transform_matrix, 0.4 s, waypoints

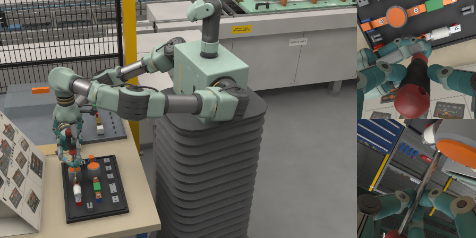R 559 -4 986, 8 95 -31, -100 9 0, 0, tips 0 -8 145, 5 5 144, -6 3 144. L 556 -19 1092, -1 0 -100, -6 100 0, 30, tips 0 22 144, 19 -10 144, -23 -11 145. Base. Camera 777 1275 2027, -37 -75 -56, -90 43 3
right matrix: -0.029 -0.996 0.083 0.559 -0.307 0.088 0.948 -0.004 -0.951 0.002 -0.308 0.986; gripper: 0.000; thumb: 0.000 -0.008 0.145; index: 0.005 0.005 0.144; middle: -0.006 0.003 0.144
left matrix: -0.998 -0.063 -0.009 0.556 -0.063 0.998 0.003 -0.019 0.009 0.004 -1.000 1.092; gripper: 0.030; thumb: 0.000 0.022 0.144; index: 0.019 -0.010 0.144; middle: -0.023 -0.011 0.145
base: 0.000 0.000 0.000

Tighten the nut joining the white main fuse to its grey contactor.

right matrix: -0.031 -0.996 0.084 0.561 -0.309 0.090 0.947 -0.006 -0.951 0.003 -0.310 0.986; thumb: 0.000 0.000 0.141; index: -0.004 -0.002 0.138; middle: 0.003 -0.002 0.139
left matrix: -0.998 -0.064 -0.008 0.559 -0.064 0.998 0.003 -0.022 0.008 0.004 -1.000 1.093; gripper: 0.012; thumb: 0.000 0.018 0.142; index: 0.008 -0.006 0.139; middle: -0.009 -0.005 0.139
